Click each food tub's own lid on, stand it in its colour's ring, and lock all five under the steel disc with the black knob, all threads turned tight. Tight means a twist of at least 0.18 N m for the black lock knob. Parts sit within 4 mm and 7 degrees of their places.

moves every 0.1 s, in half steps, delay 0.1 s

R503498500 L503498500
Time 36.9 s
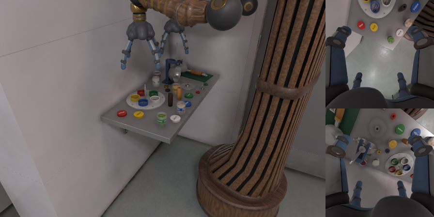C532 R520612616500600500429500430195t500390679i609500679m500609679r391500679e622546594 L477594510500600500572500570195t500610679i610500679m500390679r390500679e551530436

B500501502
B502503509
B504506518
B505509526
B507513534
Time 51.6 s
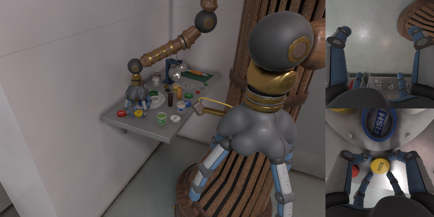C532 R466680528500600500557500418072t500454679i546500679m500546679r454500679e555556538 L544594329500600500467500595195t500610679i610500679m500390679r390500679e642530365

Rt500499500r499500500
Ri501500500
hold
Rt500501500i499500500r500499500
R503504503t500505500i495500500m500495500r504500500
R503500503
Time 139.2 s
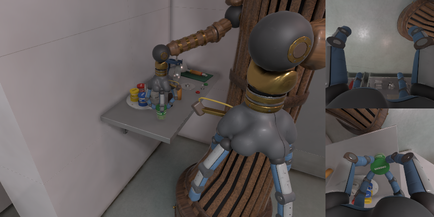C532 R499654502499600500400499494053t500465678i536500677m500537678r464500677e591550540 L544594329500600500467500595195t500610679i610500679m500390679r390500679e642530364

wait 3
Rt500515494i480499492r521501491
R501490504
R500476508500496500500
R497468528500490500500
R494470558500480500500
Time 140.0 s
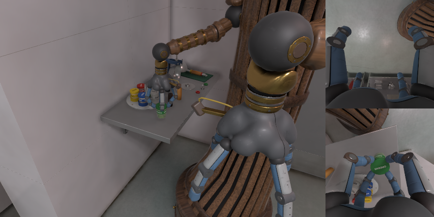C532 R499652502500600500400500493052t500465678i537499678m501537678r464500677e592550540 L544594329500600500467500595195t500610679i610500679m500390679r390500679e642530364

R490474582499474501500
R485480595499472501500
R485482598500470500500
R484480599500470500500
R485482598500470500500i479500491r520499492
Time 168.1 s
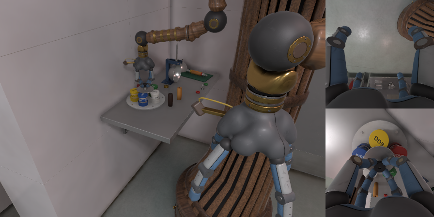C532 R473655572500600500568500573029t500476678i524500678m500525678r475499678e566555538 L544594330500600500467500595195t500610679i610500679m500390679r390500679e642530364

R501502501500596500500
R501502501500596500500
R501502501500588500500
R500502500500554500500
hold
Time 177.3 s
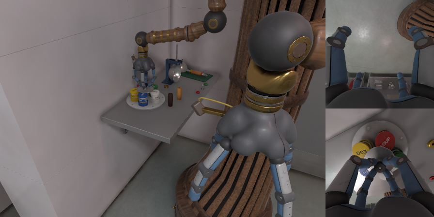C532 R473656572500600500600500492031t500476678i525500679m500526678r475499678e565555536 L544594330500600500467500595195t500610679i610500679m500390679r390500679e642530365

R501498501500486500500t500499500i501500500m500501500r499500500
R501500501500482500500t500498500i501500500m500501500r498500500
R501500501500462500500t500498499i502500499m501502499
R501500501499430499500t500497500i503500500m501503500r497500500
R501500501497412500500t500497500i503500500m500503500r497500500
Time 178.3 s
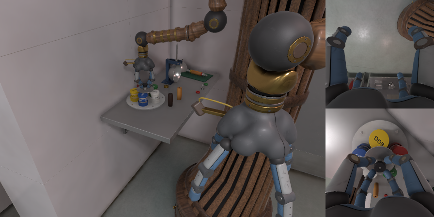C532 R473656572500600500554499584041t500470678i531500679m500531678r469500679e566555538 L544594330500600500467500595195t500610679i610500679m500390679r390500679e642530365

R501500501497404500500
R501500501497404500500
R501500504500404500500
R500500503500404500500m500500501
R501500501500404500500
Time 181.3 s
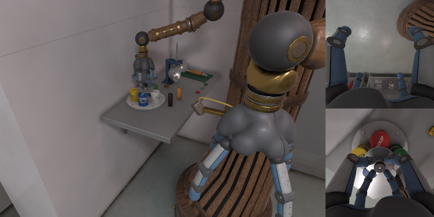C532 R473656572500600500595500470042t500469678i531500679m500531679r469500679e570548572 L544594330500600500467500595195t500610679i610500679m500390679r390500679e642530364

R501500501500510500500t500504501i495500500m500494500r504500501e496498510
R501500501500510500500i494500500e497496511
R501498501500512500500t500505500i494500499m500494499r505500500e497496509
R501498501500520500500t500506499i494500499m500499499r507500499
R500500500500532500500t500506500i499500500r502500499
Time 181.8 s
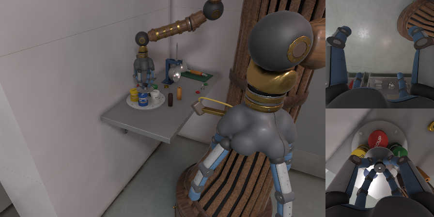C532 R473656572500600500593500463034t500473679i527500679m500527680r472500680e570548574 L544594330500600500467500595195t500610679i610500679m500390679r390500679e642530364

R501500499500560500500t500502499i496500499m500494498r505500498
R503500500500586500500t500504497i491500495m499487495r510499495
R503500500500598500500t500508495i485501493m499483493r514499493
R500500500500602500500t500509495i486501493r514499493
R500500500500602500500m499486493
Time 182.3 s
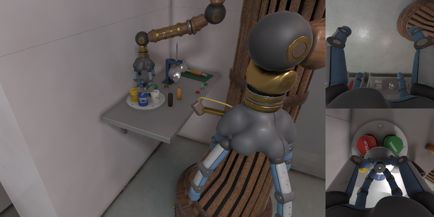C532 R473656572500600500560500420031t500475679i525499679m501526679r474500679e571551563 L544594330500600500467500595195t500610679i610500679m500390679r390500679e642530364

R500498500500600500500i487502493
R499498501501600499500
R499500501501600499500
R499498501500600500500
R500498503501600501500
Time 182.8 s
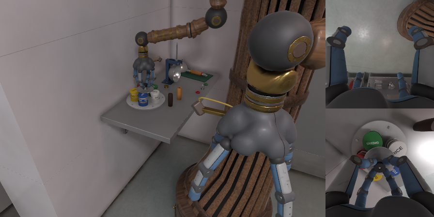C532 R473656572501600500457500409030t500475679i525500679m501525679r475499679e569554551 L544594330500600500467500595195t500610679i610500679m500390679r390500679e642530364

R500498503500598500500
R499498501500596500500
R499498501500596500500
R500498503500596500500
R500498503500596500500r513502494
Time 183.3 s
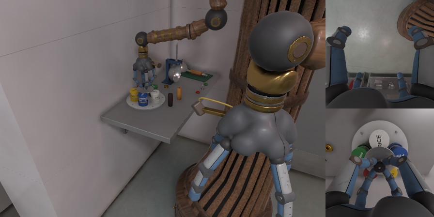C532 R473656572500600500402500482030t500475679i524500678m500525679r474499679e568555545 L544594330500600500467500595195t500610679i610500679m500390679r390500679e642530364

R500498503500596500500
R500498503500594500500
R500498503500594500500
R501498501500596500500
R501498501500596500500
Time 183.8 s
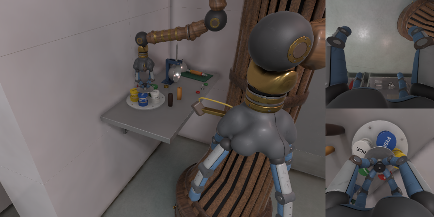C532 R473656572500600500427500568030t500475679i524500678m500525679r474500679e567555542 L544594330500600500467500595195t500610679i610500679m500390679r390500679e642530365

R501498501500594500500
R501498501500594500500
R501498501500596500500
R501498501500596500500
R501498501500596500500
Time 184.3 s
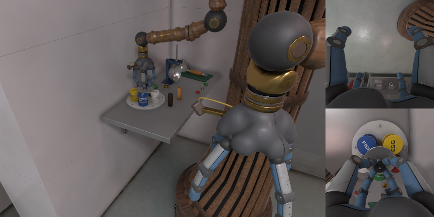C532 R473656572500600500511500599030t500475678i524500678m500525679r474500679e567555539 L544594330500600500467500595195t500610679i610500679m500390679r390500679e642530365

R501498501500596500500
R501498501500594500500
R501498501500594500500
R501498501500596500500
R501498501500596500500
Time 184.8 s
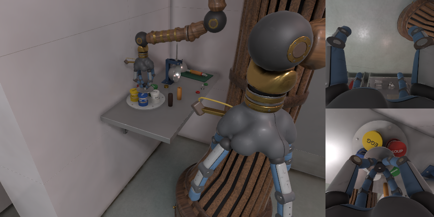C532 R473656572500600500581500559030t500475678i524500678m500525679r474500679e566555537 L544594330500600500467500595195t500610679i610500679m500390679r390500679e642530365

R501498501500588500500
R501498501500554500500
hold
hold
hold
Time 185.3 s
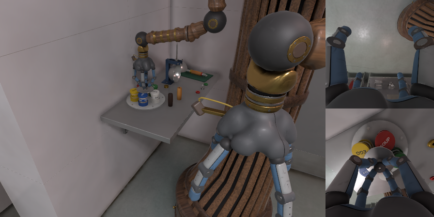C532 R473656572500600500600500492030t500475678i524500678m500525679r474500679e565555536 L544594330500600500467500595195t500610679i610500679m500390679r390500679e642530365

R500498500500496500500t500504498i493500497m500493497r507500497
R500498500500490500500t500499500i499500500m500499500r501500500
R501498501500484500500i501500500m500501500r499500500
R501500501500476500500t500498500i501500500m500501500r498500500
R501500501500448500500t500498499i502499499m500502499r498501499
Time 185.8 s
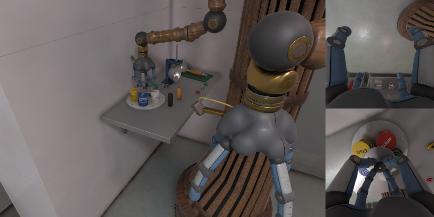C532 R473656572500600500600500499033t500474679i526500679m500527680r473500680e565555536 L544594330500600500467500595195t500610679i610500679m500390679r390500679e642530365

R501500501500420500500t500497500i502499500m500503500r497501500
R501500501500408500500t500497500i504499499m500504499r496500500
R501500501499406501500i503500500e506500514
R503500503499406501500m500502500
R500500503500406500500t500499500
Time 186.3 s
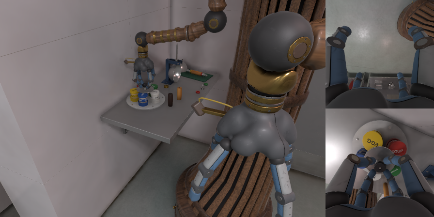C532 R473656571500600500575500566040t500470678i530500678m500530679r469500679e566555538 L544594329500600500467500595195t500610679i610500679m500390679r390500679e642530365

R500500503500406500500
R501500501499406499500i501500500
R501500501499408499500
R501500501500408500500
R503500503499406501500
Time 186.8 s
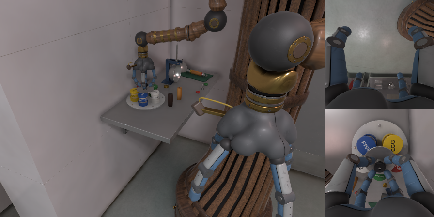C532 R473656571501600500494500600042t500469678i531500679m500532679r469500679e567555540 L544594330500600500467500595195t500610679i610500679m500390679r390500679e642530364

R501500504499406501500
R501500501500406500500
R501500501499406499500
R501500501499406499500
R501500501500406500500
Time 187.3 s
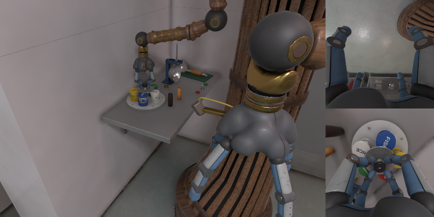C532 R473656572500600500417500555042t500469678i531500679m500532679r469500679e568555542 L544594330500600500467500595195t500610679i610500679m500390679r390500679e642530365

R501500504500406500500
R500498503500404500500
R501498501500404500500e506498520
R501500501500402500500
R501500501499402501500
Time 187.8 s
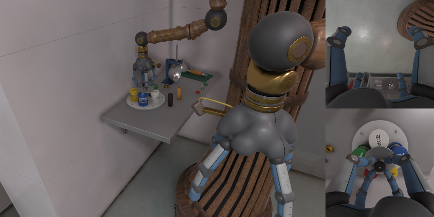C532 R473656572501600500406501467042t500469678i531500679m500532679r469500679e569555546 L544594330500600500467500595195t500610679i610500679m500390679r390500679e642530364

R503500503499402501500
R501500501500414500500
R499500501500452500500
hold
hold
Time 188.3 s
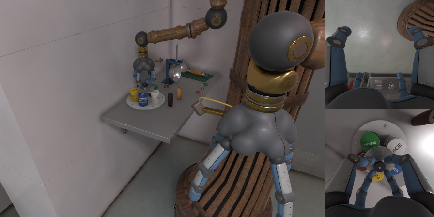C532 R473656572500600500457500410042t500469678i531500679m500532679r469500679e569554551 L544594330500600500467500595195t500610679i610500679m500390679r390500679e642530364

R501500501500506500500m500498500r502500500
R503500503500510500500t500504501i496500501m500494500r505500500
R501500501500510500500r505500500
R501500501500512500500t500505500i495500500m500494500r506500500
R501500501500520500500t500506500i494500500m500494500r506500500
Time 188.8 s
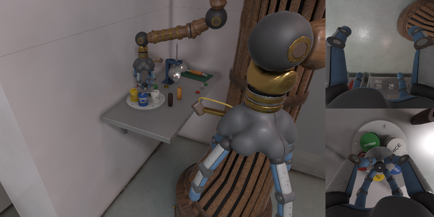C532 R473656572500600500453500412035t500472679i529500679m500527679r472500679e569554550 L544594330500600500467500595195t500610679i610500679m500390679r390500679e642530364

R501498501500532500500t500503500i494500500m500499500r506500500
R501500501500558500500t500502499i496500498m500496498r503500498
R501502501500582500500t500506496i492500495m500490495r508500495
R501500501500594500500t500509494i487501492m500485492r513500492
R501500501500596500500t500510495i486501493r514500493
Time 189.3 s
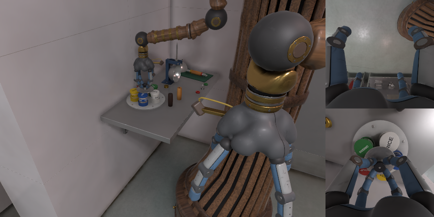C532 R473656572500600500418500442031t500474679i526500679m500525680r475500679e569555547 L544594330500600500467500595195t500610679i610500679m500390679r390500679e642530364

R501498501500596500500
R501498501500596500500
R501498501500594500500m499486493
R500498500500594500500
R500498500500596500500
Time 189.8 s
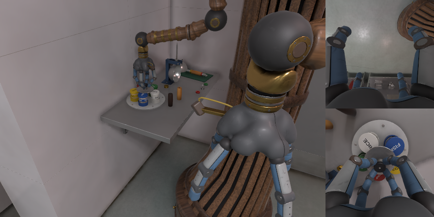C532 R473656572500600500405500531030t500475679i525499679m501525679r476501679e568555543 L544594330500600500467500595195t500610679i610500679m500390679r390500679e642530364

R500498500500596500500m497486493r513497493
R500498500500596500500i487504493
R501498501501598501500i487508493m493486493r514492493
R501498501501598501500i489509494m491486493r514489493
R501498501500598500500
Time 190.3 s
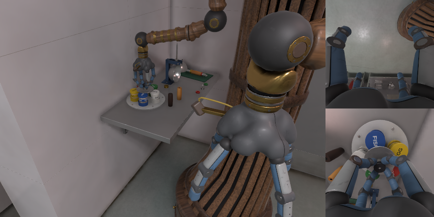C532 R473656572501600500467500595029t500475679i524495678m505524679r476506678e567555540 L544594330500600500467500595195t500610679i610500679m500390679r390500679e642530364

R501498501500598500500i489511494m490486493r513488493
R501498501500598500500
R500498503501598501500m488486493r514489493
R501500501501590501500
R501500499499556501500i491507496m487488494r514487493
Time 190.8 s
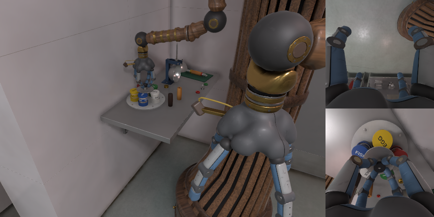C532 R473656572501600500556499583029t500475679i524500678m505523678r475506678e566556538 L544594330500600500467500595195t500610679i610500679m500390679r390500679e642530364

R500500500500522500500
R500500500500506500500
hold
Rt500508496i492504496m493490495r510492495
R501498501t500503499i497502499m497497499r504497499
Rt500499500i501500500m500501500r499500500
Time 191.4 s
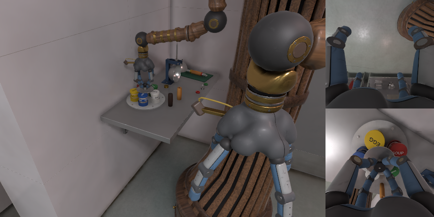C532 R473656572500600500574500567030t500475679i525498678m504524679r475504679e566556537 L544594330500600500467500595195t500610679i610500679m500390679r390500679e642530364

Rt500499500i501501500m499501500r499500500
Rt500498500i502501500m499502500r498499500
Rt500497500i502501500r498499500
R501496501t500494500i506501500m498506500r494499500
R501480501t500493499i508501500m497508499r492498499
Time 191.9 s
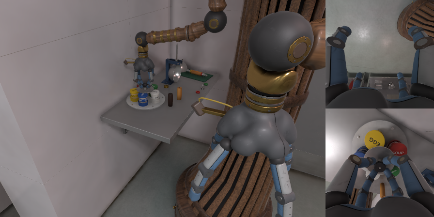C532 R473656572500600500575500566036t500471679i528499678m504527679r473504679e566556537 L544594330500600500467500595195t500610679i610500679m500390679r390500679e642530364

R500460503t500495500i506501501r494497500
R501436501m498504500
R501418501t500499500i501501500
R503408503r499499500e513498507
R500404503
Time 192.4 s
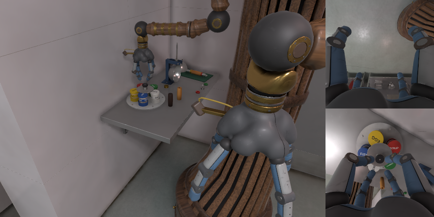C532 R473639572500600500575500566050t500465679i534500679m500535679r466501679e570555537 L544594330500600500467500595195t500610679i610500679m500390679r390500679e642530364

R500414503
R503430503
R501450501
R500470503
R501486504
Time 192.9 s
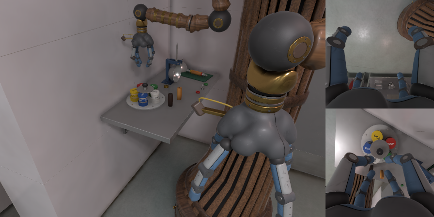C532 R473620571500600500575500566050t500465679i534500679m500535679r465500679e571555538 L544594330500600500467500595195t500610679i610500679m500390679r390500679e642530364

hold
hold
hold
hold
hold
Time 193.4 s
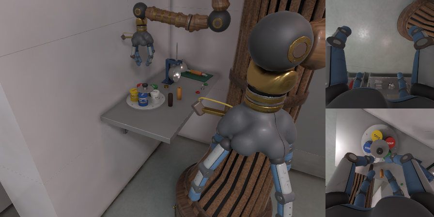C532 R473619572500600500575500566050t500465679i534500679m500535679r465500679e571555538 L544594330500600500467500595195t500610679i610500679m500390679r390500679e642530364

hold
hold
hold
hold
hold
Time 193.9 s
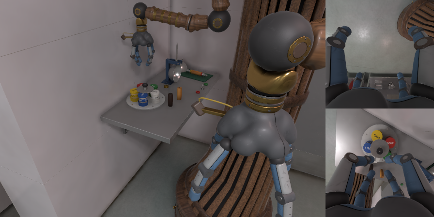C532 R473619572500600500575500566050t500465679i534500679m500535679r465500679e571555538 L544594330500600500467500595195t500610679i610500679m500390679r390500679e642530364

done
